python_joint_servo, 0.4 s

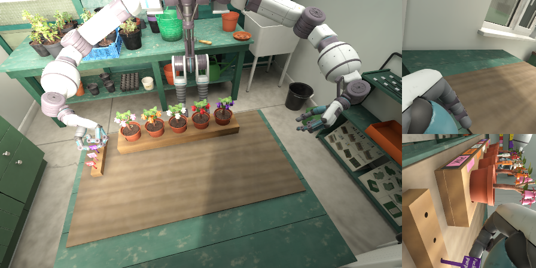R joints 37 62 -33 82 124 -48 -135, 735 -456 81, 78 14 -60, -14 99 4, 12, tips 25 35 133, 26 79 135, 9 54 84. L joints 68 63 -74 60 147 -65 -33, 689 486 110, -26 -71 -65, -94 34 0, 21, tips 21 -29 154, 22 -87 155, 9 -54 93. Torso joints 558. Base. Camera 1236 -17 733, -64 4 -76, 8 100 -1
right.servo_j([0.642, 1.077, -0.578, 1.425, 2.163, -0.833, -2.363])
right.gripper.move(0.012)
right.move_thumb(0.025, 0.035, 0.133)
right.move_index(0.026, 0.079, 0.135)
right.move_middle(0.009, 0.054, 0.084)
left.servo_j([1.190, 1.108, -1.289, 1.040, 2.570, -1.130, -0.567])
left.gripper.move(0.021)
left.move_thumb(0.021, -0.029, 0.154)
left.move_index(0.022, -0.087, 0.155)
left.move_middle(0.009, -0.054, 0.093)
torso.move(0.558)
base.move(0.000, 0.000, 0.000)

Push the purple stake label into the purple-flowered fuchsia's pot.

right.servo_j([0.663, 1.101, -0.580, 1.451, 2.158, -0.839, -2.323])
right.gripper.move(0.000)
right.move_thumb(0.025, 0.041, 0.130)
right.move_index(0.027, 0.070, 0.132)
right.move_middle(0.009, 0.054, 0.080)
left.servo_j([1.189, 1.108, -1.289, 1.039, 2.570, -1.130, -0.568])
